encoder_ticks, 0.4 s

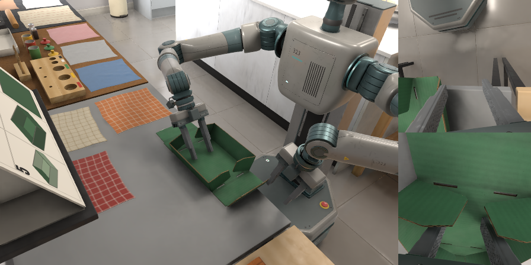R joints 71 40 -72 109 93 -67 -26, 569 -46 799, 0 59 -81, -100 0 0, 60. L joints 102 60 -103 123 101 -71 61, 497 246 826, 0 -26 -97, 0 97 -26, 65. Torso joints 549. Base. Camera 1086 564 1549, -49 -60 -64, -79 61 4
2854,2501,1230,3292,3102,1285,1757,60,3206,2728,878,3443,3198,1235,2738,65,549,0,0,2048

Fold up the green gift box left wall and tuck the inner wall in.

2849,2497,1223,3288,3092,1286,1757,60,3226,2696,896,3445,3222,1220,2774,65,548,0,0,2048
